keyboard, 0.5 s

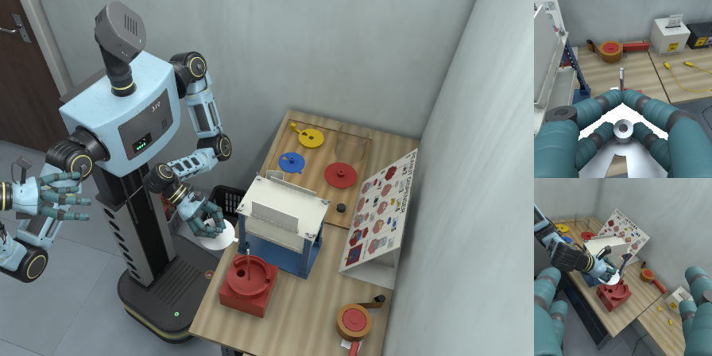R -407 858 630, 85 41 33, 48 -33 -82, 112, tips 19 -66 131, 19 66 131, -19 66 131, -19 -66 131. L -123 1162 738, 73 56 -39, -48 1 -88, 0, tips 19 6 130, 19 -7 130, -19 -15 131, -19 16 131. Base. Camera 1480, 1 78 62, 100 -2 0

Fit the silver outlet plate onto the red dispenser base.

L> d78 r1 s40 e1 l1
